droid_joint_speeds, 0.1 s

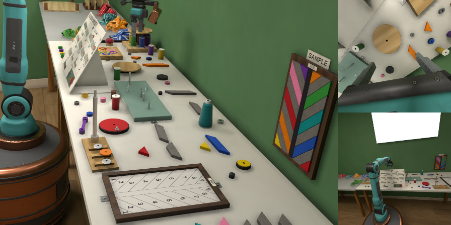R joints 23 -2 96 0 86 25, 593 -232 194, 0 0 -100, 75 67 0, 110. Base. Camera -520 -1946 690, 57 72 -41, 80 -59 8

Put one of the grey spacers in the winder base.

[-0.33, 0.04, 0.08, 0.00, -0.13, 1.27, 0.36, 0.000, 0.000, 0.00]
